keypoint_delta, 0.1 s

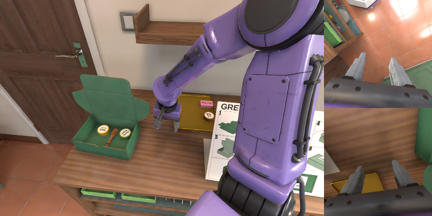R 20 495 427, 1 99 10, -98 -1 21, 66. L -481 408 15, 0 100 1, -72 1 -69, 56. Base. Head -44 43. Camera 607, 0 68 74, 100 0 0

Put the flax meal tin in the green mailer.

R548513550498501481498503483 L500500501499501499499501499 B500500500
